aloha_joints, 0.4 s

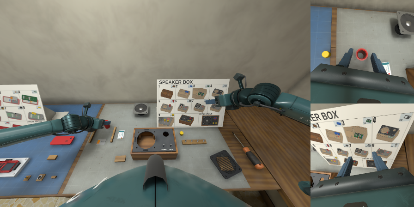R joints 55 76 -60 120 -122 51 35, 509 -299 216, 67 20 -72, 26 -96 -2, 58. L joints 65 71 -98 110 -145 34 55, 493 310 63, 62 -15 -77, -23 -97 1, 54. Torso joints 438. Base. Head 0 43. Camera 113 0 570, 73 0 -68, 0 -100 0
[1.142, 1.232, -1.702, 1.918, -2.523, 0.597, 0.960, 0.49, 0.963, 1.319, -1.049, 2.090, -2.127, 0.898, 0.612, 0.53, 0.438, 0.000, 0.000, 0.000, 0.001, 0.751]

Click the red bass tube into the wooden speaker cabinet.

[1.127, 1.208, -1.699, 1.884, -2.535, 0.578, 0.965, 0.49, 0.963, 1.320, -1.050, 2.090, -2.127, 0.898, 0.612, 0.53, 0.438, 0.000, 0.000, 0.000, 0.001, 0.751]
